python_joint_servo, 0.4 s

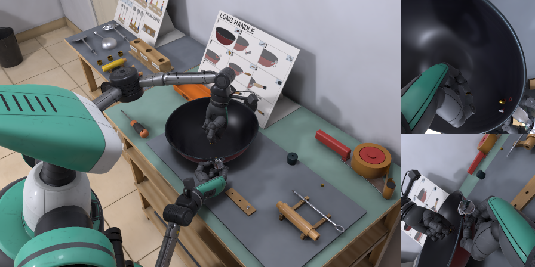R joints 26 13 -43 124 -1 -39 115, 506 121 82, 25 97 -2, 94 -25 -22, 0, tips 18 35 106, 19 54 108, 7 44 68, -10 41 61, -22 40 55. L joints 103 46 -77 82 101 -110 83, 525 194 81, -65 -50 -58, -35 -48 81, 0, tips 18 -35 106, 19 -54 108, 6 -44 64, -10 -42 57, -22 -41 52. Torso joints 109. Base. Camera 298 -659 952, 17 71 -68, 95 -30 -8
right.servo_j([0.449, 0.232, -0.745, 2.157, -0.019, -0.682, 2.012])
right.gripper.move(0.000)
right.move_thumb(0.018, 0.035, 0.106)
right.move_index(0.019, 0.054, 0.108)
right.move_middle(0.007, 0.044, 0.068)
right.move_ring(-0.010, 0.041, 0.061)
right.move_little(-0.022, 0.040, 0.055)
left.servo_j([1.803, 0.811, -1.340, 1.434, 1.770, -1.912, 1.453])
left.gripper.move(0.000)
left.move_thumb(0.018, -0.035, 0.106)
left.move_index(0.019, -0.054, 0.108)
left.move_middle(0.006, -0.044, 0.064)
left.move_ring(-0.010, -0.042, 0.057)
left.move_little(-0.022, -0.041, 0.052)
torso.move(0.109)
base.move(0.000, 0.000, 0.000)

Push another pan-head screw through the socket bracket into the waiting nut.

right.servo_j([0.451, 0.232, -0.745, 2.158, -0.018, -0.684, 2.012])
right.move_thumb(0.018, 0.037, 0.105)
right.move_index(0.020, 0.051, 0.107)
right.move_little(-0.021, 0.040, 0.055)
left.servo_j([1.927, 0.784, -1.544, 1.311, 2.086, -1.937, 1.889])
left.move_thumb(0.017, -0.039, 0.104)
left.move_index(0.019, -0.051, 0.106)
left.move_ring(-0.011, -0.042, 0.057)
left.move_little(-0.021, -0.041, 0.052)
